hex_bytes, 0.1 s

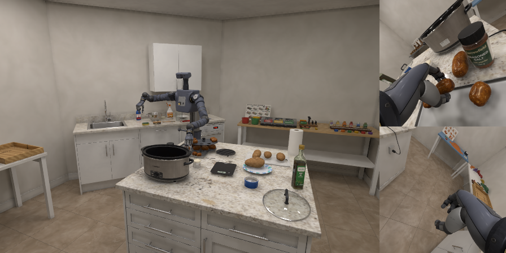R -586 427 2633, 0 100 1, -50 0 -87, 22, tips 15 21 124, 15 73 126, 7 43 74, -10 40 66, -21 39 59. L -24 643 1922, -2 97 -24, 7 24 97, 33, tips 15 -22 124, 24 -70 125, 6 -70 125, -10 -40 59, -21 -40 53. Base. Camera 715, 0 22 97, 100 0 0

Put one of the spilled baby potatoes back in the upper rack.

800800800800800800C58800800800800800800800800800800800800800800800800800800800800800CFA800800800800800800800800800800800800800800800800800800
